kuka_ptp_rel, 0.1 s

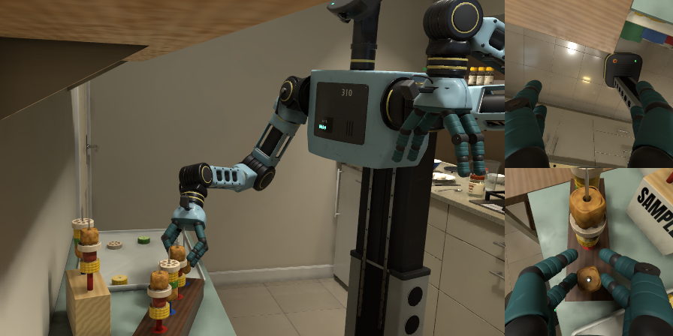R joints 11 24 -27 102 44 -64 63, 497 -75 118, 37 52 -77, 82 -58 0, 25, tips 19 -21 131, 19 20 131, -19 22 131, -19 -22 131. L joints 86 110 -57 125 -71 113 -70, 272 435 427, 0 0 -100, 0 -100 0, 112, tips 19 66 131, 19 -66 131, -19 -66 131, -19 66 131. Torso joints 874. Base. Camera 937 972 548, -50 -85 -18, -86 50 4

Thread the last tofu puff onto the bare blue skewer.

R: GRIP(45.8)
R: SET_thumb({thumb_x 0.0, thumb_y -3.0, thumb_z 0.0})
R: SET_index({index_x 0.0, index_y 3.0, index_z 0.0})
R: SET_middle({middle_x 0.0, middle_y 5.0, middle_z 1.0})
R: SET_ring({ring_x 0.0, ring_y -5.0, ring_z 1.0})
